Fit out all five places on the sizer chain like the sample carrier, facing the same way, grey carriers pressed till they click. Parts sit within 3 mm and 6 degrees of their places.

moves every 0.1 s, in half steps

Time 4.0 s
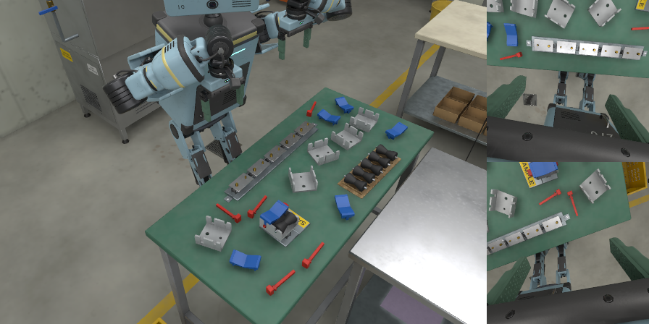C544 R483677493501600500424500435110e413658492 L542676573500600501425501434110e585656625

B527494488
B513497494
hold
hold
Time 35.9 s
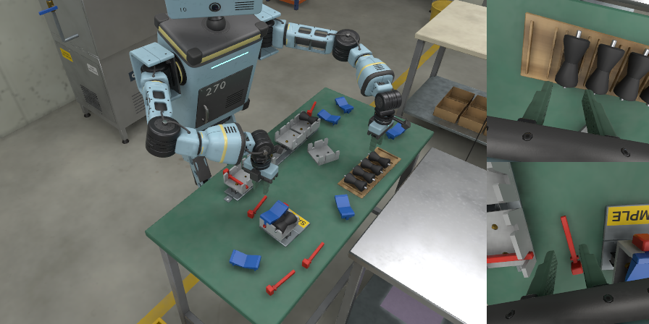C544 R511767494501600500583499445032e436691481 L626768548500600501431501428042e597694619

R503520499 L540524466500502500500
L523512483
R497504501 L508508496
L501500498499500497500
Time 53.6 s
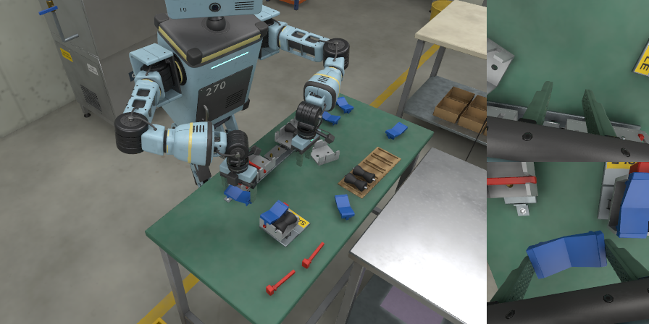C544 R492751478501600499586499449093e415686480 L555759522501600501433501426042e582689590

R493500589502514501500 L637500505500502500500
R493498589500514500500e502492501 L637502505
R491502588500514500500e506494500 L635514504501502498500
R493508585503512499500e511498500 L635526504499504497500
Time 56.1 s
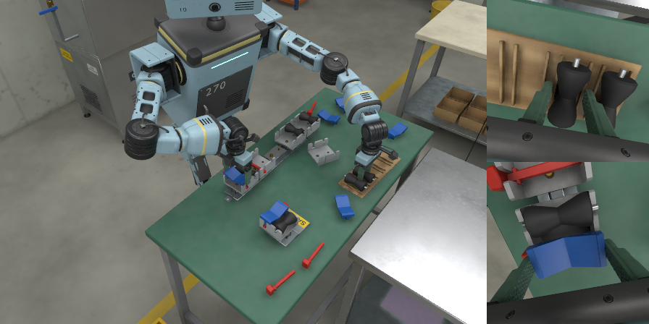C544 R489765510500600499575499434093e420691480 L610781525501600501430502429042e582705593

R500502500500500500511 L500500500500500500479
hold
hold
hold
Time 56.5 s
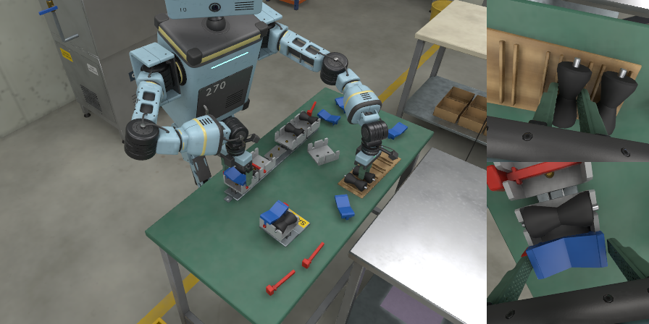C544 R489765510500600499575499434104e420691479 L610781525501600501430502429027e582705593

R500490500 L500490500
R500474500 L500474500500500500493
R496462492500502500460 L497444501498500499504
R485460482500504500460 L495414502
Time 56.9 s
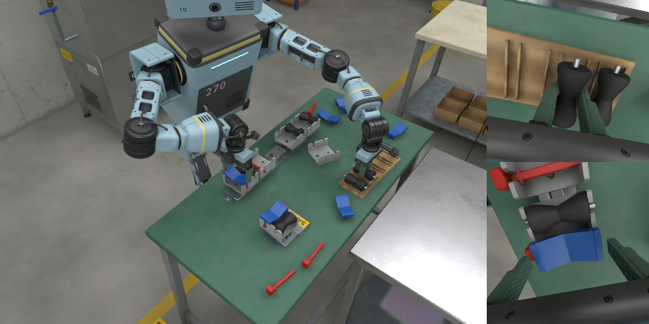C544 R489761510500600499575499434100e419689479 L610776525502600501430502429027e584701595

R468468459500508500460e450478503 L479404505
R448486432500512500460e425488507 L452418508
R433498410500518500461e406500513 L422446514502498501500e519458528
R423502397500520500500e401504519 L396474517e514470526
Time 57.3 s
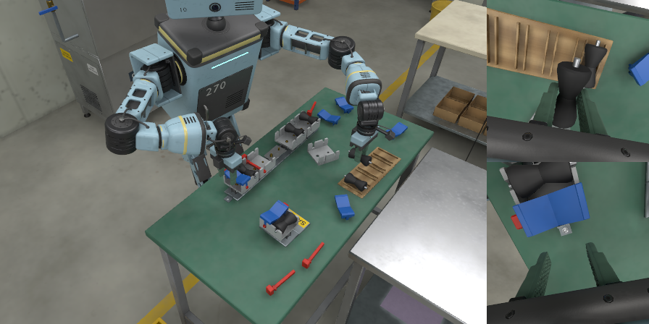C544 R479757496500600499569499427042e404687481 L601759526502600501431502428027e589691601

R420500392500522500500 L382494519e510482519
R418500391500522500500 L377502521501498503500e505490508
R419500390499522502500 L375504520e500494500
R421498390498522499500 L376498519499498502500e493492489
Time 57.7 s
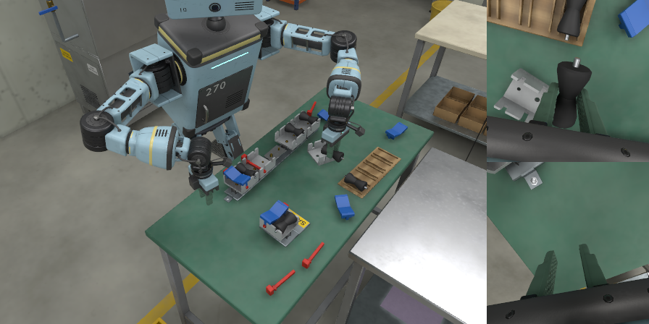C544 R462756473500600499556499417032e386688486 L575758530502600501431502427027e591688603

R420502392500520500500 L374502520e488494481
R418502391500520500500 L375502520500498500500
R420502392499522502500 L375500520502496501500
R420502392499522502500 L377502521
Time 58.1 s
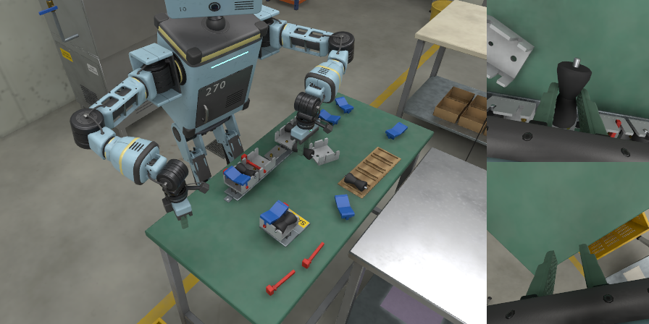C544 R444757449500600500542500409032e379689490 L548758534502600500433501426027e587687598

R421506390498522499500 L377502521499498502500
R421518390498522499500 L378504519499498502500e460498447
R423528395497520501500e532506482 L389508517
R430536400499518502500e549512477 L412516515500498500500
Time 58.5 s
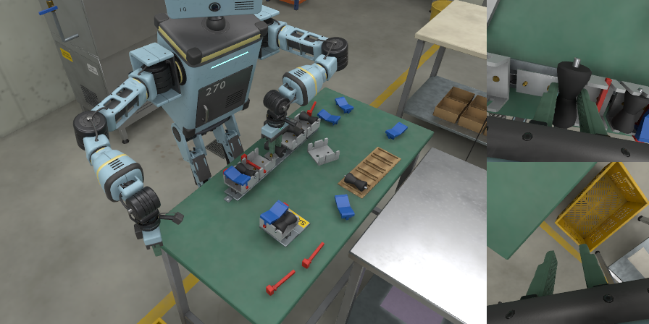C544 R427760426501600500528500404032e382690488 L523759538502600500434501425027e579687587

R445534418498516499500e551514476 L439518510
R464526446498512499500e540516483 L468514505
R483512470 L489508502
R495506490
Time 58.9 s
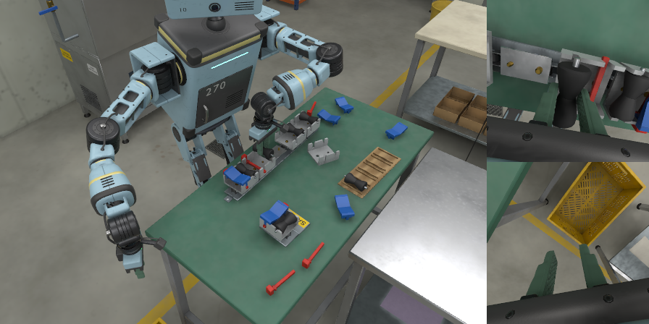C544 R418766414501600500519500402032e391694485 L514762539502600500434501425027e575689583

hold
hold
L501502498
L503504499502498501500
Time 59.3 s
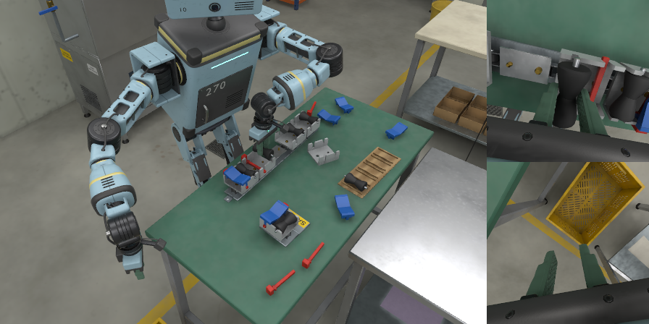C544 R418766413501600499519499402032e391694485 L514763539501600500434501425027e575689583

L503516499
L500526500
L498528499
L500526500
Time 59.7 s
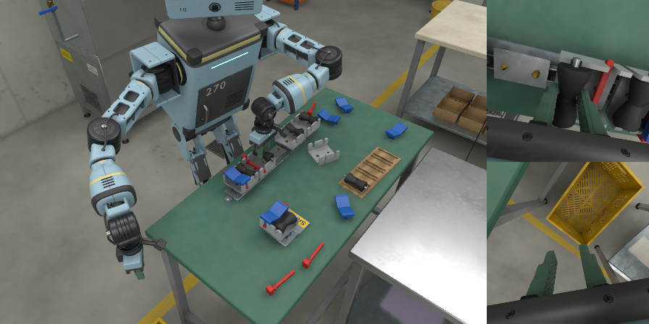C544 R418766413501600499519499402032e391694485 L514768539501600500435501424027e574692582

L500524500
L500520500
L500512500
hold
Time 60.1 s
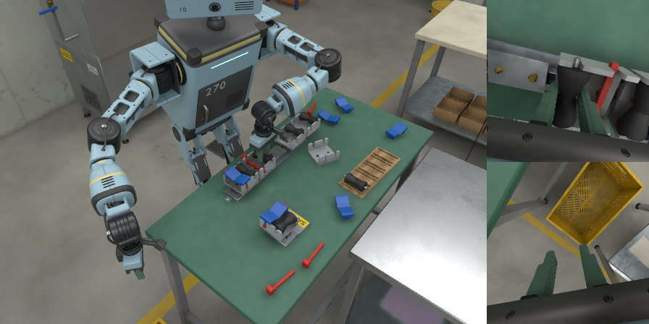C544 R418766413501600499519499402032e391694485 L514771539501600500435501424027e574695582

hold
L500504500500500500511
hold
hold
hold
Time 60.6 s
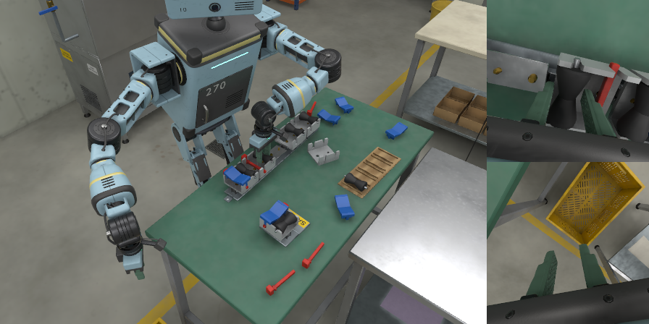C544 R418766413501600499519499402032e391694485 L514772539501600500435501424038e574695582

L500496500
L500480500
L502462501
L504446501
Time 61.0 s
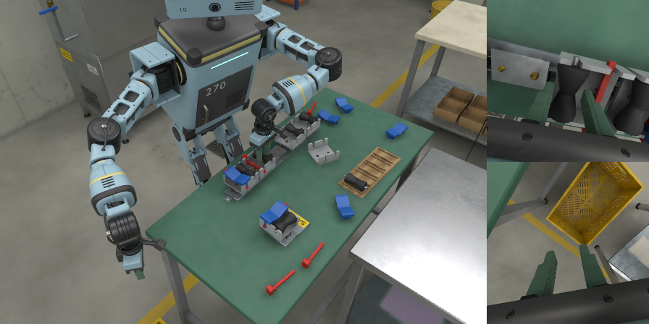C544 R418766413501600499519499402032e391694485 L515767539501600500435501424038e575693582

L511442504500502500540e512460513
L536460513500502500540e526468529
L565484521500502500540e544484548
L595498532502502501540e559496571
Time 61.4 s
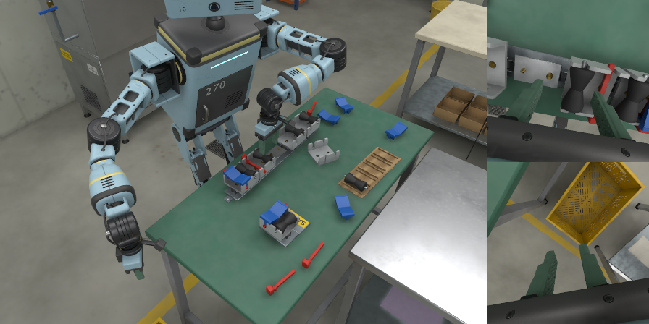C544 R418766413501600499519499402032e391694485 L522759542501600500434501425074e580687588

L613500539500504500536e567494590
L625498543500504500500e562494604
R500500500 L626500546500504500500e555498607
L627500544500506500500e544496606
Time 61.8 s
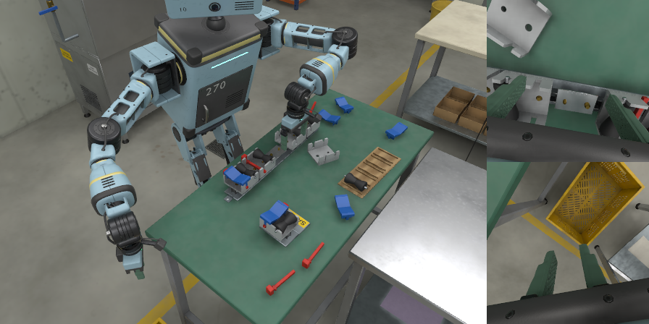C544 R418765413501600499519499402032e391693485 L548758551501600500432500427110e593686610

L625504543e534500600
L625498542501504498500e525498594
L627500544501504498500e518500590
L627502544502504501500e512504583
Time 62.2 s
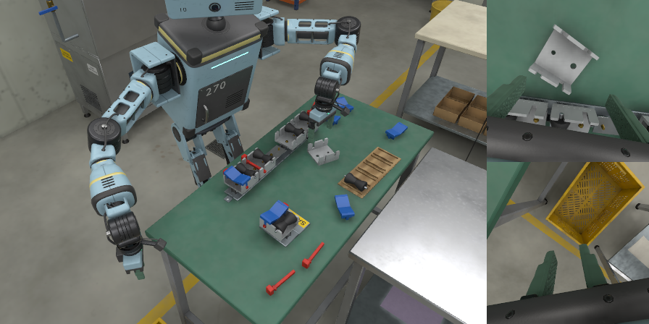C544 R418766413501600499519499402032e391694484 L574759561500600501429501429110e600686631

L627498542500506500500e507502575
L627498544501506498500e503502563
L626502546501504498500e500506551
L627500542501504498500e499504544
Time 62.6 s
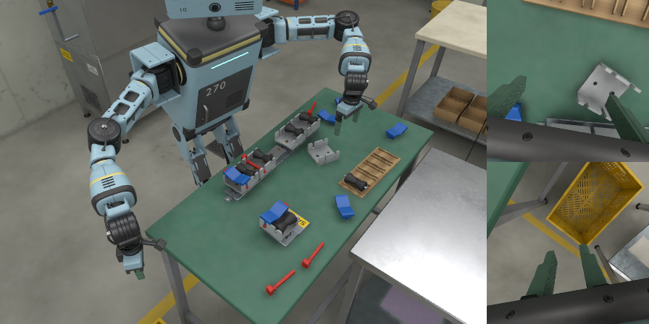C544 R418766413501600499519499402032e391694484 L598759570500600501427501432110e600687645

L627502542501506498500e498504529
L625504543500506500500e499508519
L625504542e500506506
L625520543501504498500e502514490
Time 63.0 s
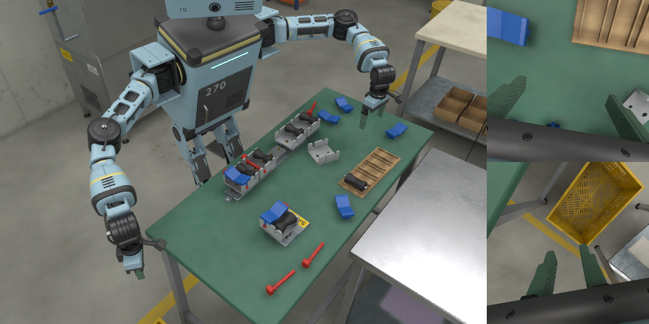C544 R418766413501600500519499402032e391694484 L628760581499600501425500434110e600688649

L625528542501506498500e501518475
L613540539501506498500e501524462
L600542534
L577532524
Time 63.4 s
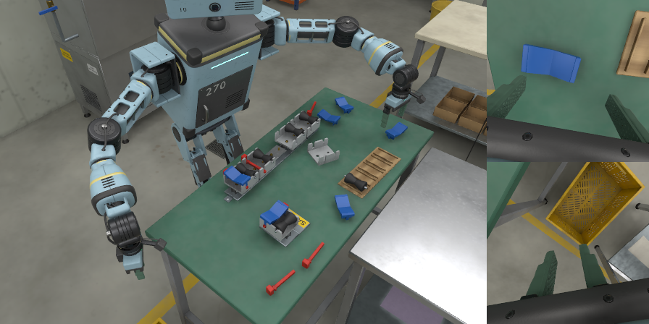C544 R418766413501600499519499402032e391694484 L653767590500600502423501437110e600693642

L550524514501502498500
L524512504
L506504500
hold
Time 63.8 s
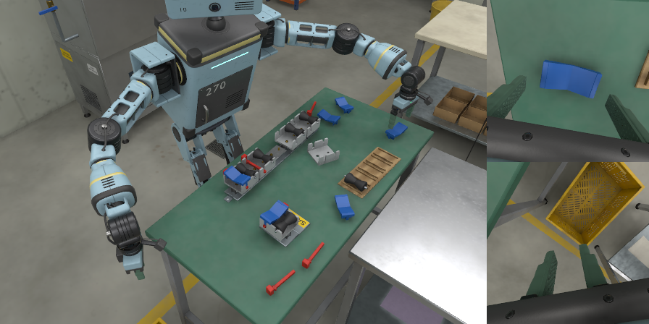C544 R418766413501600499519499402032e391694484 L659770592500600502422501437110e600696636

hold
L499510497
L498522495498502499500
L498532495
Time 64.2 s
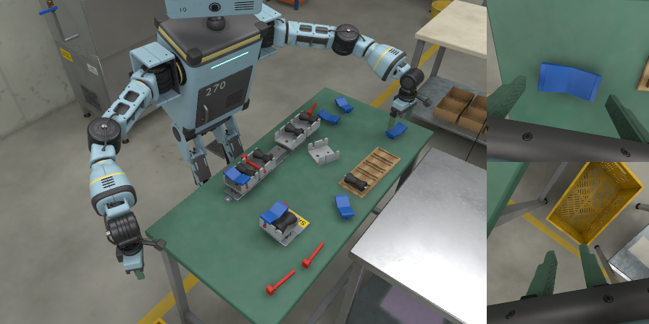C544 R418766413501600499519499402032e391694484 L659772591501600502422501438110e600697636

L499534497
L499534497
L498532499
L500524500
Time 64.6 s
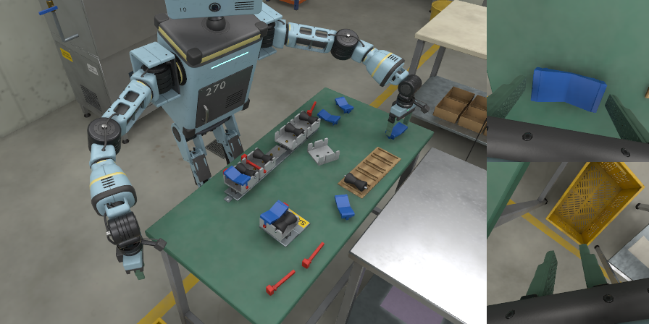C544 R418766413501600499519499402032e391694484 L659780591501600501421501438110e599701634

L500516500
hold
L500502500
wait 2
L500500500500500500478
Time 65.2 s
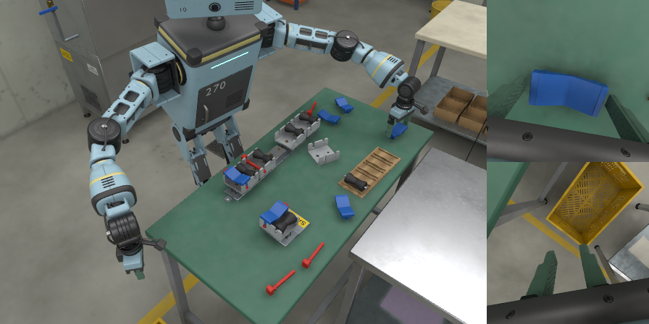C544 R418766413501600499519499402032e391694484 L659781591501600501421501438110e599703633

hold
hold
hold
hold
hold
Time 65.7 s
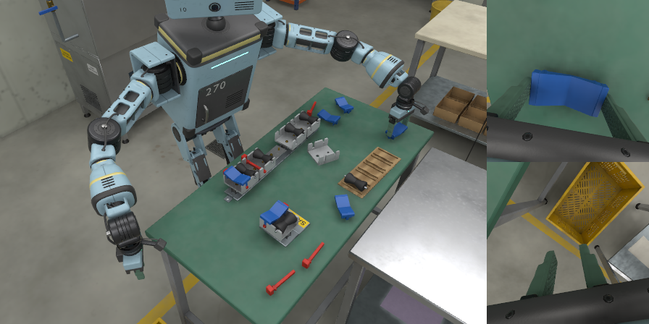C544 R418766413501600499519499402032e391694484 L659781591501600501421501438093e599703633

L496490499500500500494
L489472496500502500500
L470448489500508500500e508458537
L447428481500514500500
